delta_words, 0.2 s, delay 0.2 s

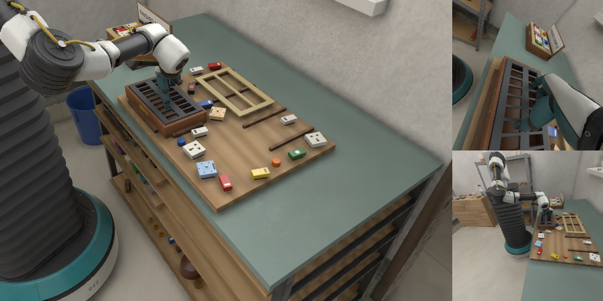R -159 670 977, -1 100 1, -26 -1 96, 54, tips 16 0 124, 16 93 125, 6 45 63, -10 42 56, -22 41 51. Base. Camera 743, 3 67 74, 100 -4 0

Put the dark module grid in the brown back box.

R down 2 tipright 1 close 15t498518500i500483500m500500499r500500500l500501500 B500500500
